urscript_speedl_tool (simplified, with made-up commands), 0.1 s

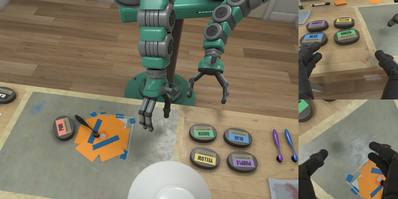R 58 668 468, 7 89 -45, -65 -30 -70, 79, tips 0 -49 145, 12 47 146, -12 47 146. L 238 679 582, -17 44 -88, -97 10 24, 105, tips 0 61 145, 12 -60 147, -12 -60 147. Camera 747, 4 77 64, 100 -5 0

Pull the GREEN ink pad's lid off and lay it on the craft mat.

right: speedl(in_tool([0.115, -0.079, 0.011, 0.38, -0.18, -0.57]), a=5)
right: rq_move(96)
right: set_thumb([0.000, 0.000, 0.000])
right: set_index([0.000, 0.000, 0.000])
right: set_middle([0.000, 0.000, 0.000])
left: speedl(in_tool([0.000, 0.000, 0.000, 0.00, 0.00, 0.00]), a=5)
left: rq_move(43)
left: set_thumb([0.000, 0.000, 0.000])
left: set_index([0.000, 0.000, 0.000])
left: set_middle([0.000, 0.000, 0.000])
